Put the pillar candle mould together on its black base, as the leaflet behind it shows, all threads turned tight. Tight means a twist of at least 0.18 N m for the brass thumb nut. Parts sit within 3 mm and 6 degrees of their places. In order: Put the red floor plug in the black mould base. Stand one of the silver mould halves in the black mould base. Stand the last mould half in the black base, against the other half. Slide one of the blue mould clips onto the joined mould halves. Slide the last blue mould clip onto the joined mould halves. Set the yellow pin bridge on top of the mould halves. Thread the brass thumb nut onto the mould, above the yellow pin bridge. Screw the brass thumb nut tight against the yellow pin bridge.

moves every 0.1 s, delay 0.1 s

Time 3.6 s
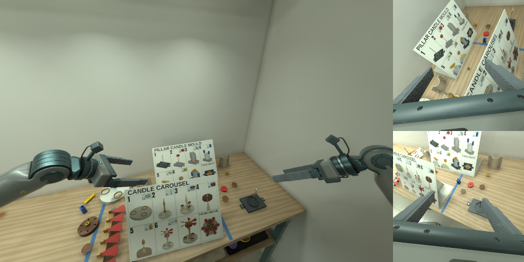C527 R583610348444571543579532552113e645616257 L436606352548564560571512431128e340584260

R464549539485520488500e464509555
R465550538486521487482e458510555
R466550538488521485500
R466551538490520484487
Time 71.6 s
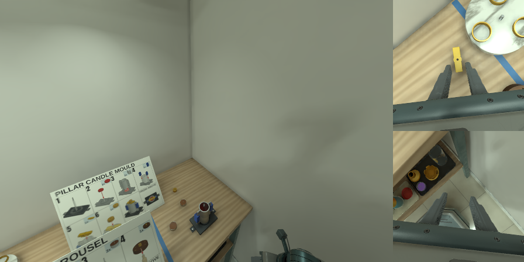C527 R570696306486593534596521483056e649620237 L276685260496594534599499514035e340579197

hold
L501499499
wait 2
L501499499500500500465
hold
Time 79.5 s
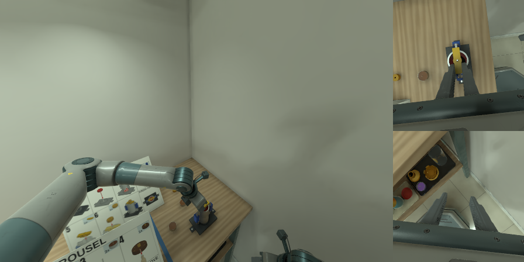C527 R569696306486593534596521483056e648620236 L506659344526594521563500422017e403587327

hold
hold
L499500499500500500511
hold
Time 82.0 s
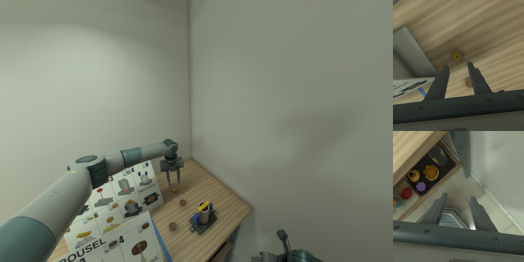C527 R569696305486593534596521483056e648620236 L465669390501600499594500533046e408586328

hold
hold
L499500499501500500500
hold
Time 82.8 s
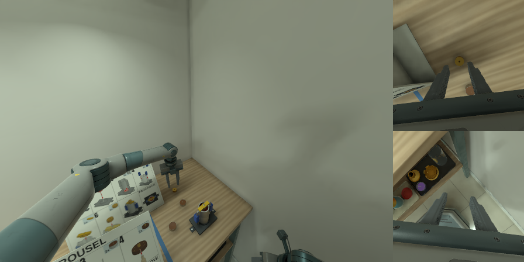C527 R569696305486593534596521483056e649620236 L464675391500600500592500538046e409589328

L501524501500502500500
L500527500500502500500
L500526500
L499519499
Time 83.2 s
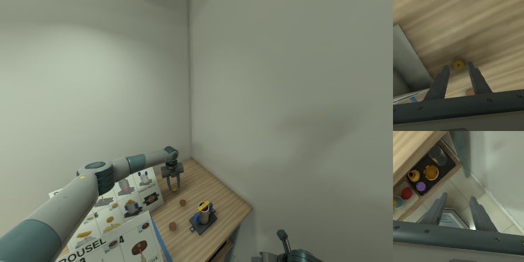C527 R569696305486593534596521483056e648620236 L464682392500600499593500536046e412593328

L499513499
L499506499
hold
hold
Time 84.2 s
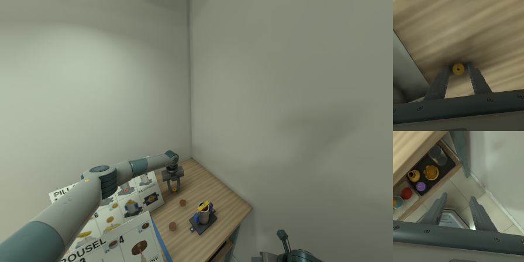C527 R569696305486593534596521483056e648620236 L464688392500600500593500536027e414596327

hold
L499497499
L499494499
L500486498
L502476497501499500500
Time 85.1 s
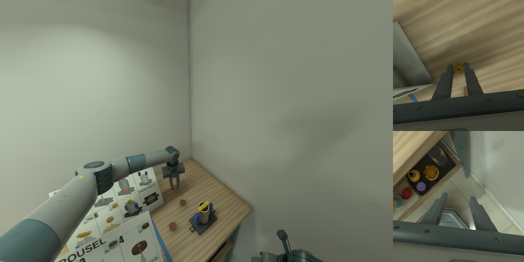C527 R569696305486593534596521483056e649620236 L468675388500600501592500538026e409588328

L538449459499491500500
L541453456499491500500
L543455455499491499500
L545459453499490499500
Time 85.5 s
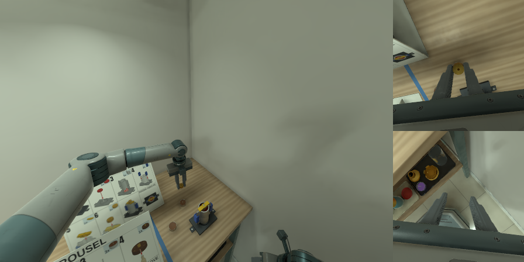C527 R569696305486593534596521483056e648620236 L482658374500600501588500548026e410581330

L546464452499490499500
L548473450499491500500
L546485452499493500500
L541500456499494500500
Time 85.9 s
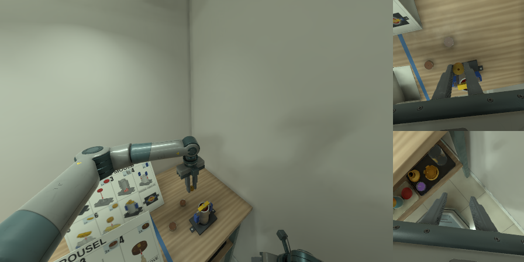C527 R569696305486593534596521483056e648620236 L496647360500600501582499557026e415577332

L531510467499496500500
L519517479499497500500
L509516490
L502513495
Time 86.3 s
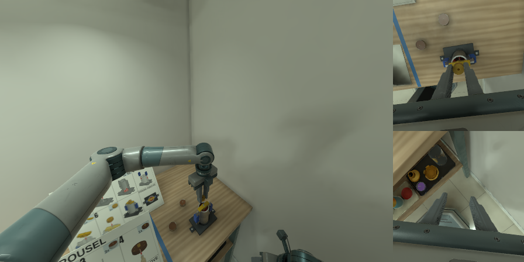C527 R569696306486593534596521483056e648620236 L508649347499600500579500561026e424580333

L499507498
L499503499
L499500499
hold
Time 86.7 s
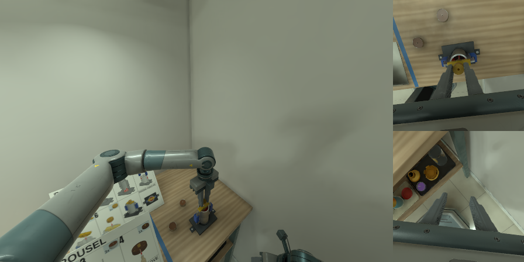C527 R569696306486593534596521483056e648620236 L509653346500600500578500562026e425583333

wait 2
L499499500
L499500500
L500503500
L500505500
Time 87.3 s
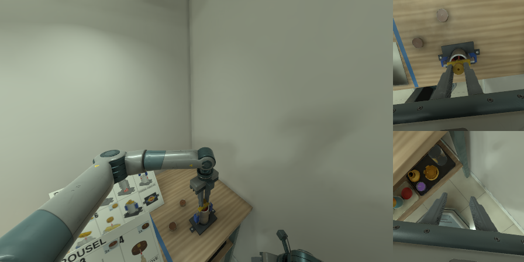C527 R569696305486593534596521483056e648620236 L509653347500600500579500562026e425583333

L499506500
L499506499
L499506499
L499506499
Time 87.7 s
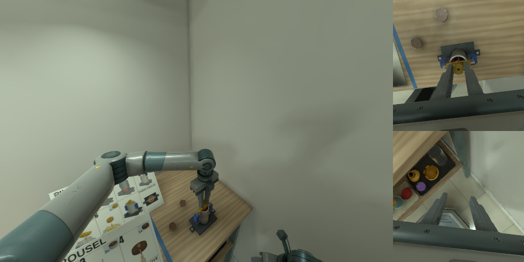C527 R569696305486593534596521483056e648620236 L509655347500600499579501562026e425584333

L499505499
L499503499
hold
hold
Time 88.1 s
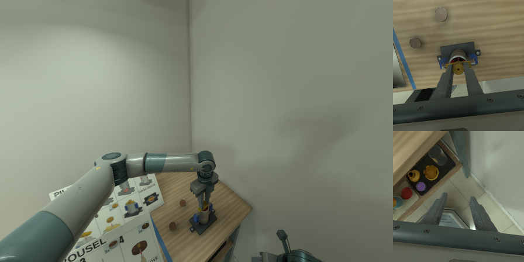C527 R569696306486593534596521483056e648620236 L509657347500600500579500562026e425585333

hold
L499499500501516500500
L499499500501533500500e501491502
L499499500501550499500
L499499500500559499500
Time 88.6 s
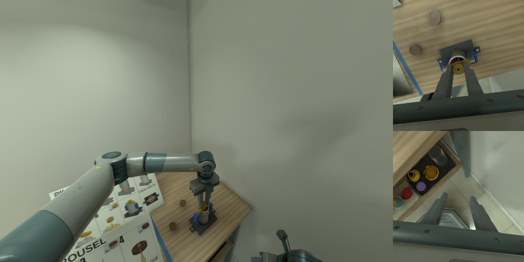C527 R569696306486593534596521483056e648620236 L509657347500600500594500535026e426583333

L499499500500565500500
L499499499500567499500
L500499499500568499500
L500499499500568499500
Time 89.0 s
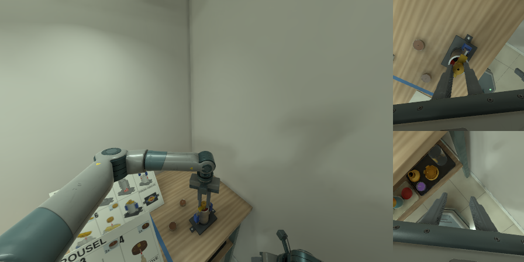C527 R569696306486593534596521483056e648620236 L509657347500600500590500457026e426580334

L500499499500567499500
L500499499500567499500
L500499499500567500500
L500499499500568500500
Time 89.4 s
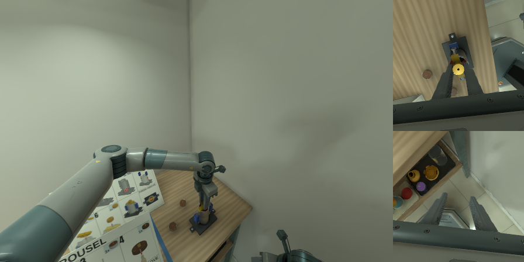C527 R569696306486593534596521483056e648620236 L509657347500600500531500405026e426577334

L500499498500567500500e501492501
L500499498500567500500
L499499498500567500500
L499499498499568500500
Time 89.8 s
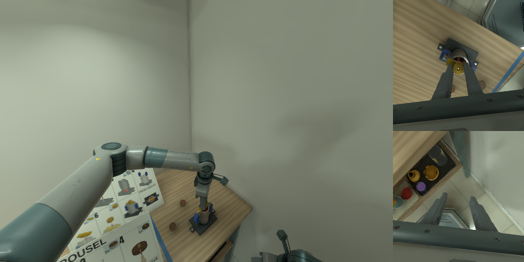C527 R569697305486593534596521483056e648620236 L509658347500600501452500412026e426575334

L499499498499568500500
L499499498500568500500
L499499498500567500500
L499500498500567500500
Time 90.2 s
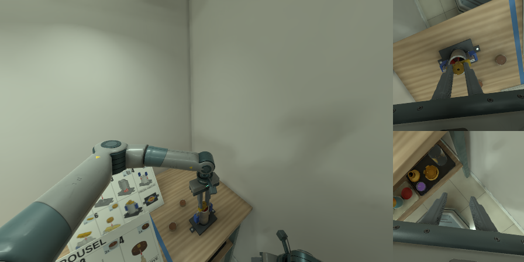C527 R569697305486593534596521483056e648620236 L509658347500600500403500475026e426573334

L499500498500567500500e502493501
L499500498500567500500
L498500498500567501500
L498500498500566501500
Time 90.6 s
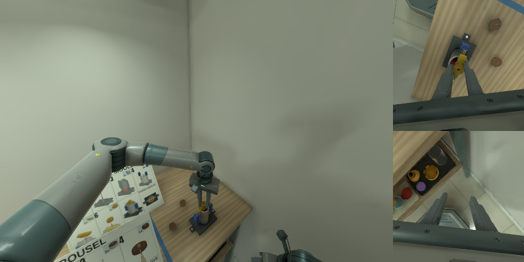C527 R569696305486593534596521483056e648620236 L509657347500600500415500553026e427570335

L498500498500561500500
L498500499500552500500
L498500499500534500500
hold
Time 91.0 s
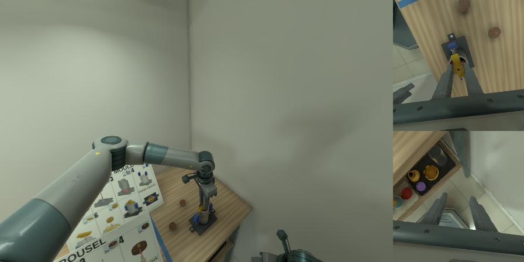C527 R569696305486593534596521483056e648620236 L509657347501600500460500592026e427569335

hold
hold
hold
L498500499500500501515
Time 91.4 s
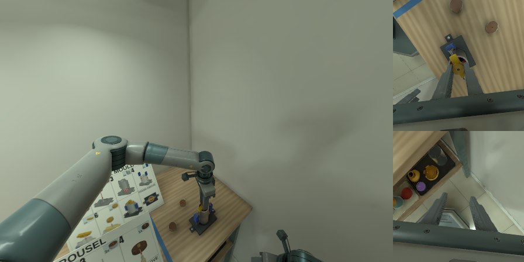C527 R569696306486593534596521483056e648620236 L509657347501600500468500595026e427569335

hold
hold
hold
L500498499500491499500
L499498499501475499500
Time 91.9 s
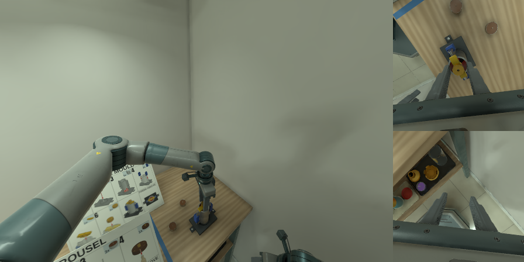C527 R569696306486593534596521483056e648620236 L509658347500600500468500595041e427569335

L499498499501457500500
L499499499500443500500
L500499499500435500500e502504500
L500499499500431499500
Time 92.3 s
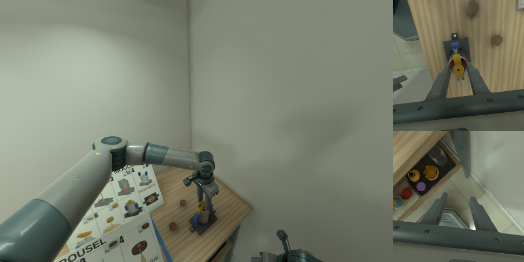C527 R569696306486593534596521483056e648620236 L509657347500600500425500566041e427571335

L500498500500430500500
L499498500500430499500
L499498500500430500500
L499499499500430499500
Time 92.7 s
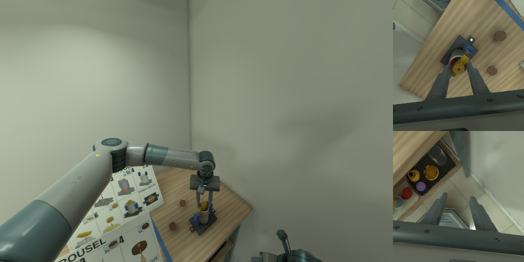C527 R569696305486593534596521483056e648620236 L509657347500600500400500498041e427572335

L499499499500431500500e501503500
L499499499500431499500
L499499499500431500500
L499499499500430499500
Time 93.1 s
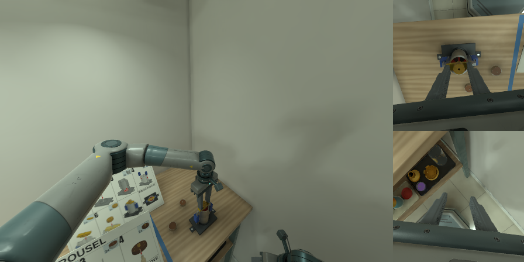C527 R569696305486593534596521483056e648620236 L509656347500600500434500424041e426573335

L499499499500430500500
L499499499500430500500
L499499499500430500500
L499499499500430499500
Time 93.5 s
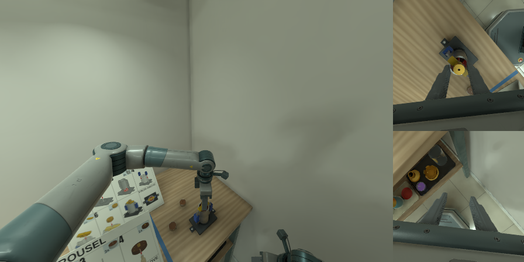C527 R569696306486593534596521483056e648620236 L509656347500600500524500403041e426576334

L499499499500430499500
L499499499500431500500
L499500499500431500500
L499499499500431500500
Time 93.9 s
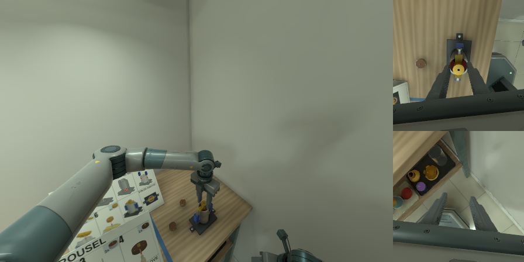C527 R569696306486593534596521483056e648620236 L509656347501600500583500444041e425579334

L499499499500430500500e500509498
L499499499500430500500
L499500499500434500500
L499500499500441500500
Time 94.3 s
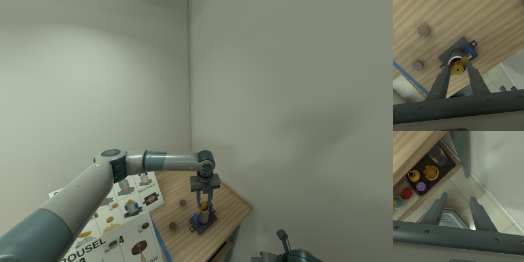C527 R569696306486593534596521483056e648620236 L509657347500600500594500535041e425584333

L499499499500456500500
L499499499500475500500
L499499499500490500460
hold
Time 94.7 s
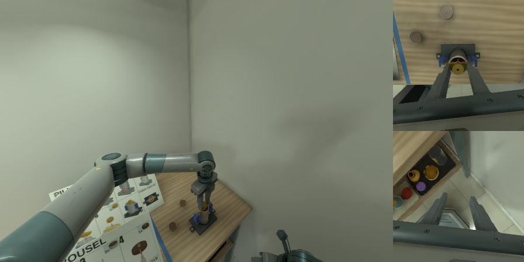C527 R569696305486593534596521483056e648620236 L509657347500600500566500575041e425586332

hold
hold
L500499500501509499500
L500499500501525499500
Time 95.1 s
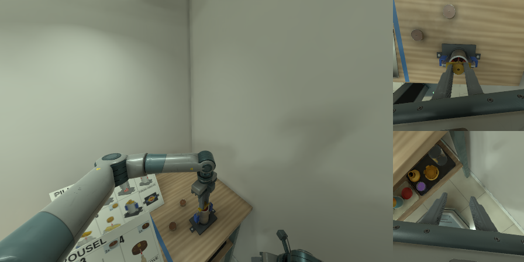C527 R569696306486593534596521483056e648620236 L509657347500600500566500575026e426586333

L500499500501543500500e501491502
L500499500501558500500
L500499500501566500500
L500499500501570499500
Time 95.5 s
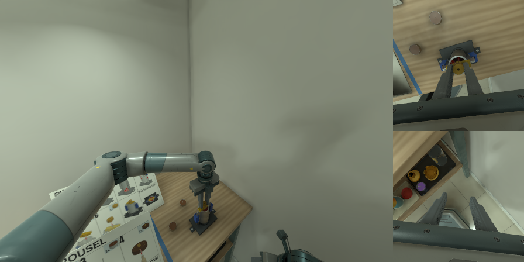C527 R569696306486593534596521483056e648620236 L509657347500600500591500542026e426584333

L500499500501571499500
L500499500501571499500
L500499500501571500500
L500499500500571500500
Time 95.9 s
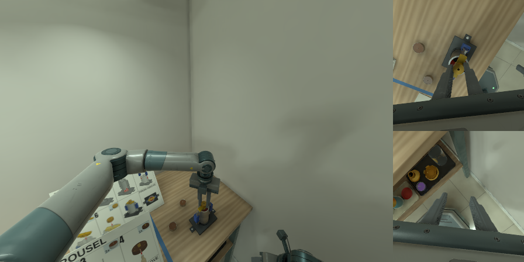C527 R569696306486593534596521483056e648620236 L509657347500600500587500451026e426580334

L500499500500571500500e502489502
L500499500500571499500
L500499500500571499500
L500499500500571500500
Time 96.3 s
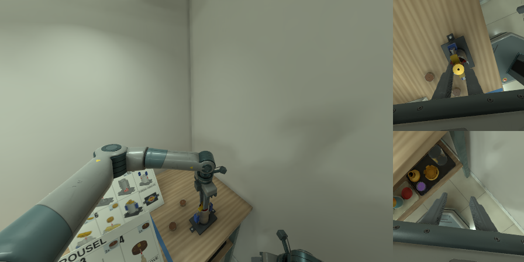C527 R569696306486593534596521483056e648620236 L509657347500600500521500402026e426576334

L500499500500571500500
L500499500500571500500
L500499500500571500500
L500499500500571500500
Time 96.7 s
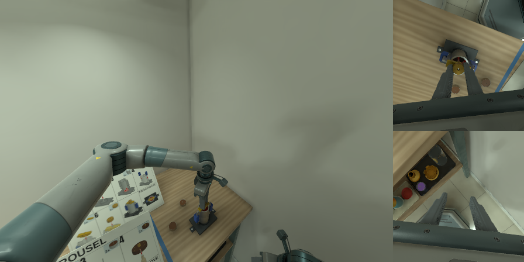C527 R569696306486593534596521483056e648620236 L509657347500600500441500420026e426574335

L500499500500571500500e502492501
L500499500500571500500
L500499500500571500500
L500499500501571500500
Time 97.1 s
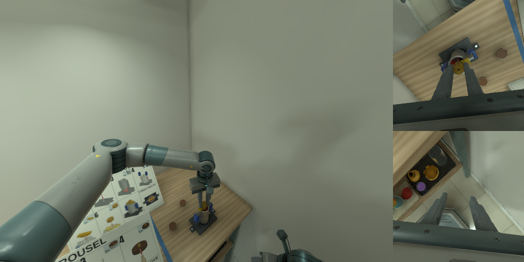C527 R569696306486593534596521483056e648620236 L509657347500600500402500481026e427572335

L500499500501571500500
L500499500501571500500
L500499500501568500500
L500499500501561500500
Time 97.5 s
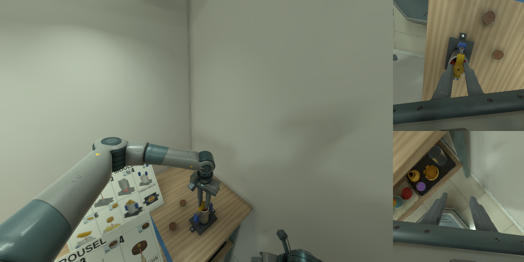C527 R569696306486593534596521483056e648620236 L509657347500600500421500561026e427570335

L500499500501546500500
L500499500501526500500
Le501496500
hold
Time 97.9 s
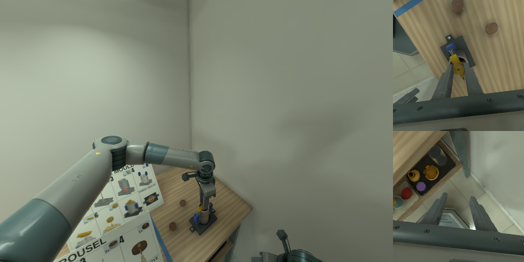C527 R569696306486593534596521483056e648620236 L509657347500600500469500595026e427569335

hold
hold
L500499500501501500515
hold
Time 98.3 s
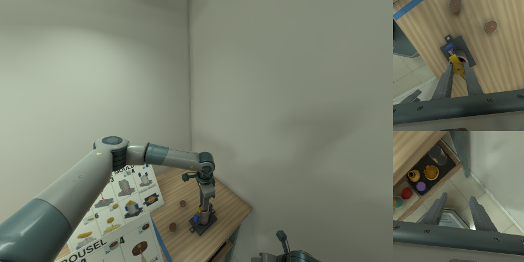C527 R569698306486593534596521483056e648621236 L509658347500600500470500595027e427570335

hold
hold
L499499499500491500500
L499499499500475499500
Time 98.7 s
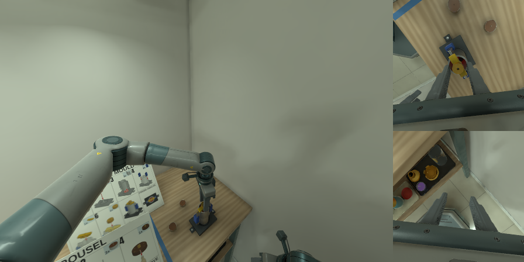C527 R569698305486593534596521483056e648621236 L509658347500600501471499596041e427570335

L499499499500457499500
L499499499500443499500
L499499499500435500500
L499499499500432500500
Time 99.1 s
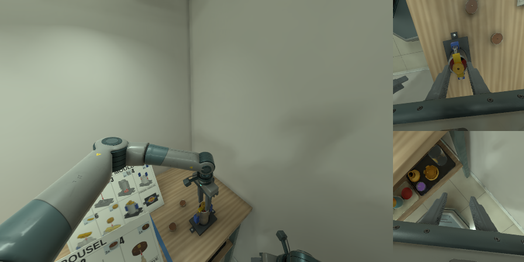C527 R569698305486593534596521483056e648621236 L509658347501600501427500568041e427571335

L499499499500431500500
L499499499500430499500
L498500499500430499500e498506499
L498500499500430499500
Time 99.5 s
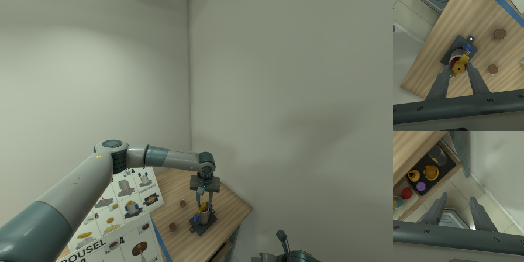C527 R569698305486593534596521483056e648621236 L509658347500600501400500491041e426574335

L499499499500430500500
L499499499499430500500
L500499499500431499500
L499499499500431499500
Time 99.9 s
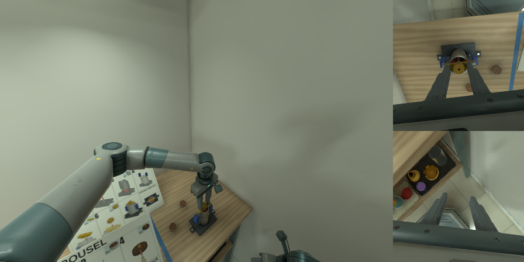C527 R569698305486593534596521483056e648621236 L509658347500600500441500419041e426577334

L499499499500431499500e499507499
L499499499500430500500
L499499499500430500500
L499499499500430500500
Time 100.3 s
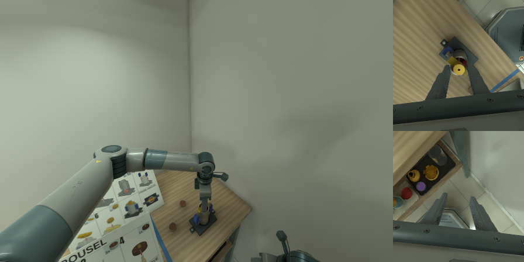C527 R569698305486593534596521483056e648621236 L509658347500600500521500402041e426579334

L499499499500430499500
L499499499500430499500
L499499499500430500500
L499500499500431500500
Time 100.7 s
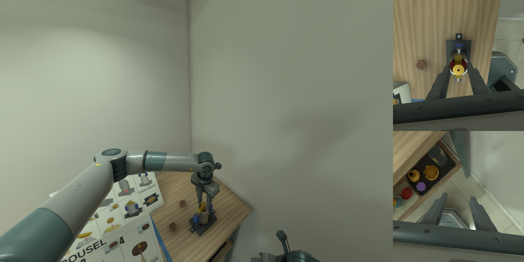C527 R569698305486593534596521483056e648621236 L509658347501600500587500451041e425583333

L499499499500431500500
L499499499500431500500e500509498
L499499499500434500500
L499499499500441500500
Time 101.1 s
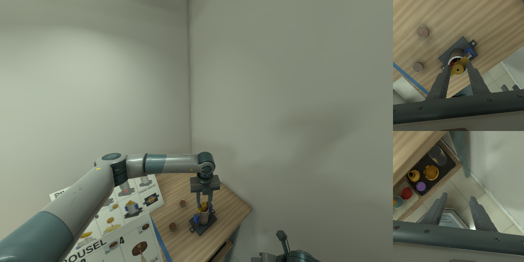C527 R569698306486593534596521483056e648621236 L509658347500600500598500522041e425586332

L499499499500456500500
L499499499500475500500
L498500499500490500460
hold
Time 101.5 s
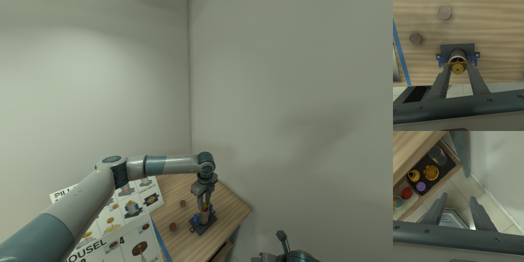C527 R569698306486593534596521483056e648621236 L509658347500600500570500572041e425589332

L499499499
hold
L500499500501509500500
L500499500501525500500
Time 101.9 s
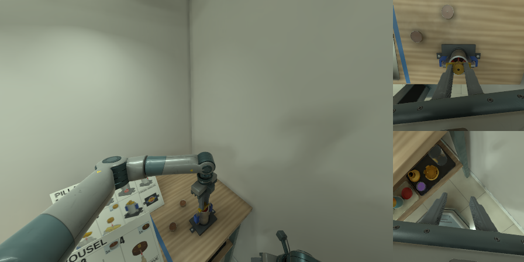C527 R569698306486593534596521483056e648621236 L509658347500600500568500573026e425589332

L500499500501543500500
L500499500501557500500
L500499500501566500500
L500499500500570500500
